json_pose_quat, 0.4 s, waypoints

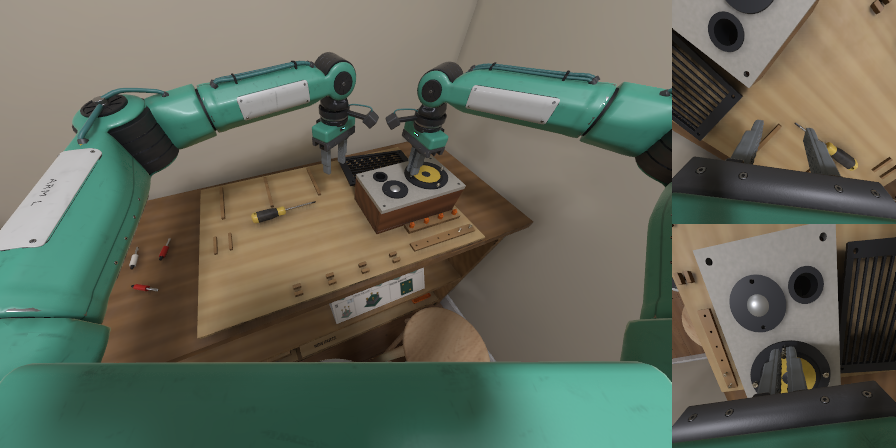R 646 -217 153, -1 0 -100, 93 36 -1, 8. L 649 1 168, 0 0 -100, -78 63 0, 52. Base. Head 0 50. Camera 133 -2 538, 63 0 -77, 0 -100 0
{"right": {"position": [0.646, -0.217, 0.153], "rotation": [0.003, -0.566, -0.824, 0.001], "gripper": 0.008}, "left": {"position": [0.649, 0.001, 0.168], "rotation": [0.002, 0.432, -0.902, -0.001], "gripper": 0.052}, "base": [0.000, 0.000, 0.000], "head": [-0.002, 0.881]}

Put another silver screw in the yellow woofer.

{"right": {"position": [0.646, -0.217, 0.147], "rotation": [0.003, -0.568, -0.823, 0.001], "gripper": 0.000}, "left": {"position": [0.650, 0.002, 0.167]}}
